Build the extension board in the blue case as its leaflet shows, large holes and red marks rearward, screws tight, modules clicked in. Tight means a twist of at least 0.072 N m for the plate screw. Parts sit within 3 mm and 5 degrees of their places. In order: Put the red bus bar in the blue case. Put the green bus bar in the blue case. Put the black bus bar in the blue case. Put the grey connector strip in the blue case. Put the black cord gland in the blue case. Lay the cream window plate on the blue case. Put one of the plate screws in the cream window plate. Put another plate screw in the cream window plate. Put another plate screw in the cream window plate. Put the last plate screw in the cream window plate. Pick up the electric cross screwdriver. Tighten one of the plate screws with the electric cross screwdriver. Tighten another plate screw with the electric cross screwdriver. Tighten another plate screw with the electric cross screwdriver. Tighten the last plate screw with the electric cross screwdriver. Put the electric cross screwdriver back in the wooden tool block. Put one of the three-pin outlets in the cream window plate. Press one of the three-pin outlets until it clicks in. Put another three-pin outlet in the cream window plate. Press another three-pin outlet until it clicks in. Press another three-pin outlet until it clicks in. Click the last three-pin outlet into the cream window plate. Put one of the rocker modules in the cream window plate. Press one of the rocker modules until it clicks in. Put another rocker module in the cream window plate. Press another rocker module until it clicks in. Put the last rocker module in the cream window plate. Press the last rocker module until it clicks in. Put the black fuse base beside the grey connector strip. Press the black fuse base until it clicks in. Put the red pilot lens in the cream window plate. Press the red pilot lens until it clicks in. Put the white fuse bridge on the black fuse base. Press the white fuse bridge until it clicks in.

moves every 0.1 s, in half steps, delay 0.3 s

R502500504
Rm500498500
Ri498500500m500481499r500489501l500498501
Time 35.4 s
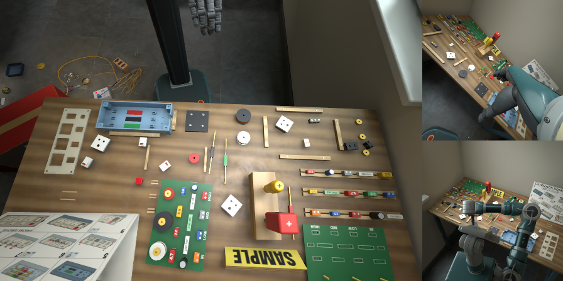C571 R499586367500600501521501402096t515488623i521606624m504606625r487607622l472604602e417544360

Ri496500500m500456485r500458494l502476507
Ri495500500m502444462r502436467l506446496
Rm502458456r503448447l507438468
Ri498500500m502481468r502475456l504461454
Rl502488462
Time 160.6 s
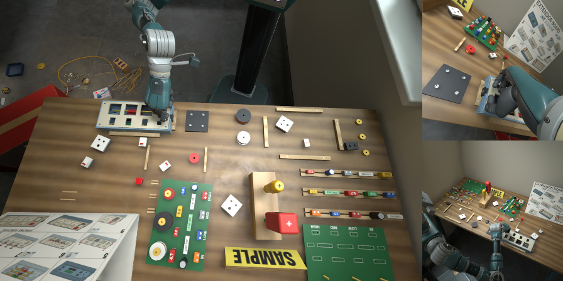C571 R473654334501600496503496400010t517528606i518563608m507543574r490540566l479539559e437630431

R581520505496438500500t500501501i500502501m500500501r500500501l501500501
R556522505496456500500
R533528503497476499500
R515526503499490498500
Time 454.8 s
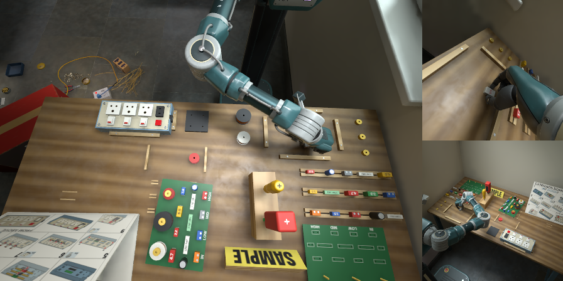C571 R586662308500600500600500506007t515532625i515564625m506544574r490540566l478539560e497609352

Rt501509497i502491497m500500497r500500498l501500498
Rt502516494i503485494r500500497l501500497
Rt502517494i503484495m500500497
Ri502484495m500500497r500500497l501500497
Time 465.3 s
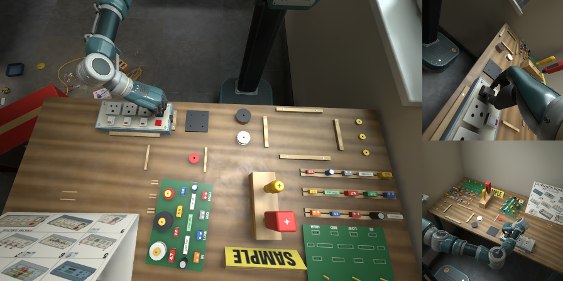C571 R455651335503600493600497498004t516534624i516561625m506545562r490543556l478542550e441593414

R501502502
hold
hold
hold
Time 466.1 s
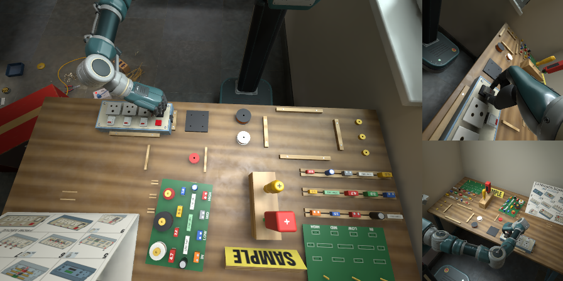C571 R455651335503600493600496498004t516534624i516561625m506545563r490543556l478542551e442593413

Rt500498500i499501500m500500499r500500499
Rt500498500i500502500
Ri500502500
Rt500499500
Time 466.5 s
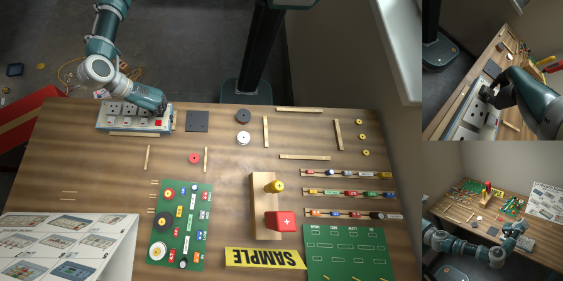C571 R455651334503600493600496498007t516532624i516563625m506545562r490543556l478542550e442593413

hold
Rt500498500i500499500m500499503r500499502l501499502
R502486504t499498500i499500500m500499506r500499504l501499503
R504474503501500502500t499498500r500498507l501498506
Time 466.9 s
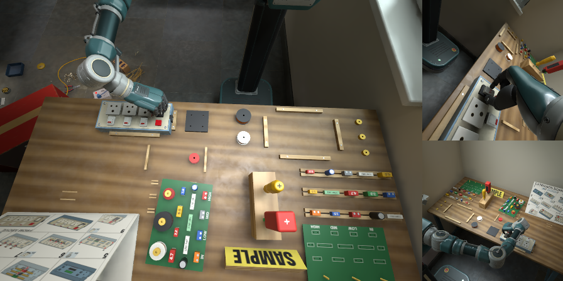C571 R455651334503600493600496498009t516531624i516565625m506545562r490543556l478542550e442593413

R517476503506500504500r500500505l500499503
R530488501512500505500m500500502r500500504l501498503
R530500501511498503500m500500502r500500502l501499503
R519512502506500504500m500500502r500500502l501499503
R512522505m500500502
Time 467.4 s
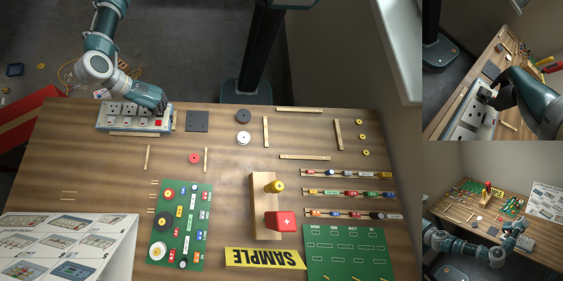C571 R457648335502600496600498498011t516529624i515565625m506544568r490542562l478540555e442593412

R507528505m500500502r500499501l500500502
R505530504t500501500m500500502r500499501
Rm500500502
R502528504503498496500t501503500m500500502r500499501
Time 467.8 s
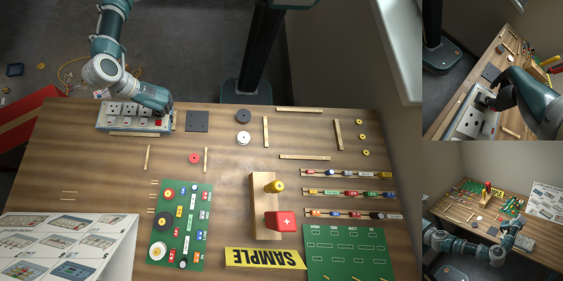C571 R460648335499600499600501498013t515527624i515565625m507544570r490542564l479539558e442593412

Rm500500502
Rm499500502
Rt502503501
R504524503
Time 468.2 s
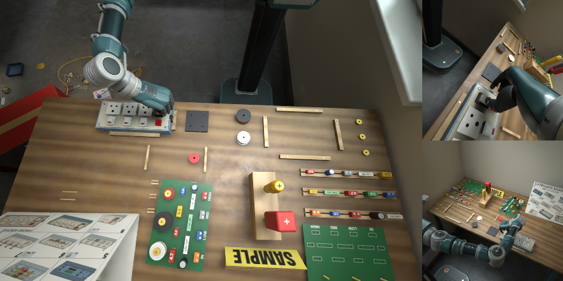C571 R460649335498600499600502498012t514527624i515565625m506543574r490540566l479539560e442593411

R503512501503500496500
R503496501501500497500t503504500
R505470504499500498500t503503500
R506442508t502500500i500502500
R511424517498500501500t499491500i500508500
R515420521t499485500i500513500
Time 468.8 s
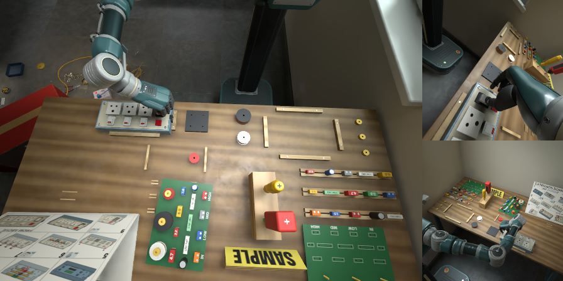C571 R460648335498600500600502498010t516529625i515565625m506543574r490540566l479539560e442593412

R516420523t499481500i500517500
R516420523t500481500i500518500
R516422523t500481500i500518500
R516426523t500481500i500518500
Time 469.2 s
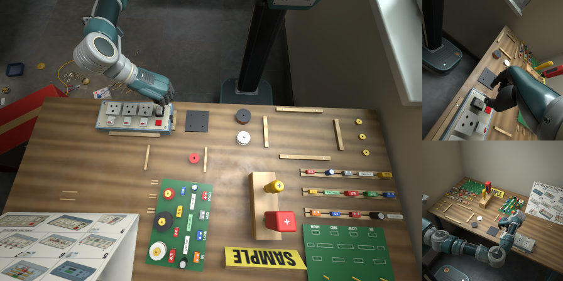C571 R462633338498600498600502498024t515520625i515575625m506544574r490540566l479539560e441590415

R514440518t500483498i500516498
R509458513t500489498
R506478508
hold
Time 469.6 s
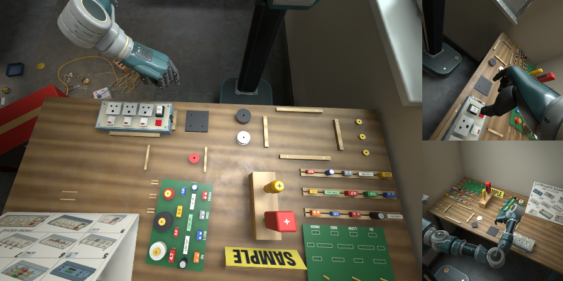C571 R465616343498600498600502498065t515493625i515602625m506544574r490540566l479539560e441588417

hold
hold
hold
hold
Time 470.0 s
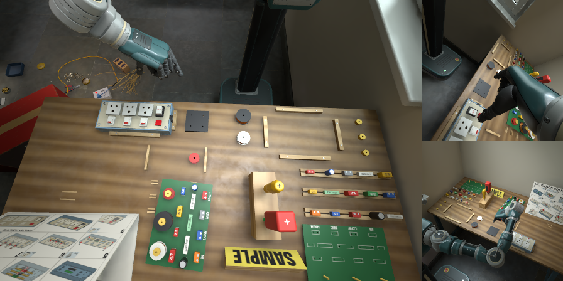C571 R466613343498600499600502498070t515488623i515602625m506544574r490540566l479539560e441587417

hold
hold
hold
hold
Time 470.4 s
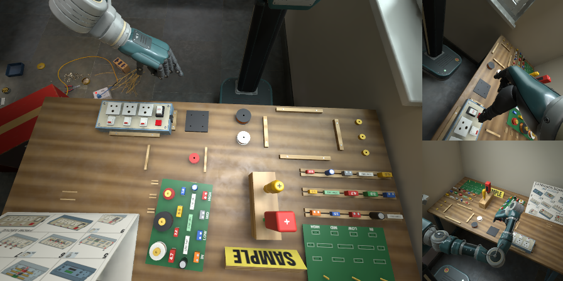C571 R466613343498600499600502498070t515488623i515602625m506544574r490540566l479539560e441587417

hold
hold
hold
hold
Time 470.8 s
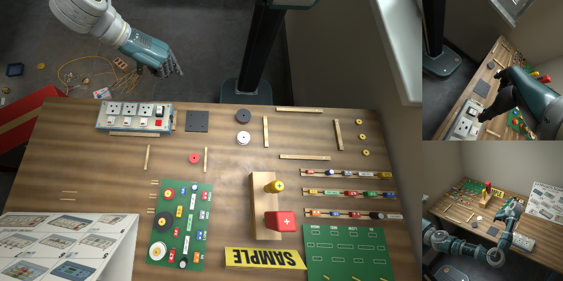C571 R466613343498600499600502498070t515488623i515602625m506544574r490540566l479539560e441587417

done
